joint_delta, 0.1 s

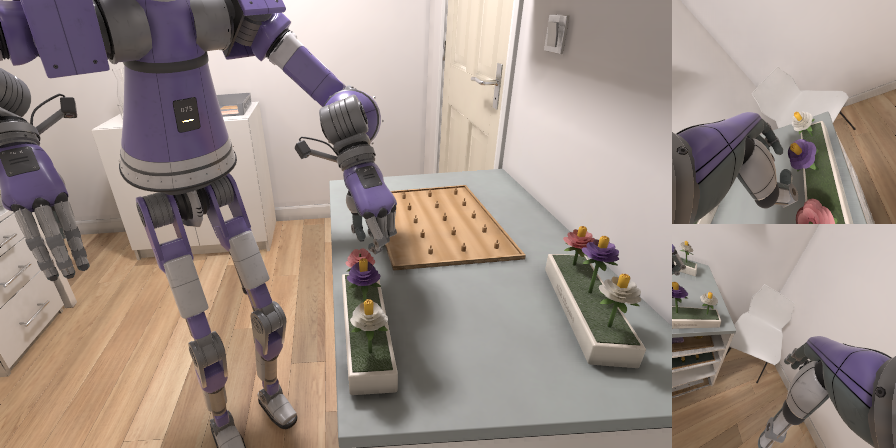R joints 1 95 -2 136 49 -54 62, 379 -302 272, 0 0 -100, 100 0 0, 96, tips 15 -12 123, 21 106 124, 4 106 125, -13 107 122. L joints 51 30 -45 100 27 -72 32, 527 100 166, 1 0 -100, -97 25 -1, 14, tips 17 -26 107, 18 -68 108, 7 -43 74, -10 -40 66. Torso joints 508. Base. Camera 994 -301 542, -72 52 -47, 61 79 -6

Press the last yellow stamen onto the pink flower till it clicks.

R501500499500500500500500 L428563529588466476570501t499500500m500500500r500500500
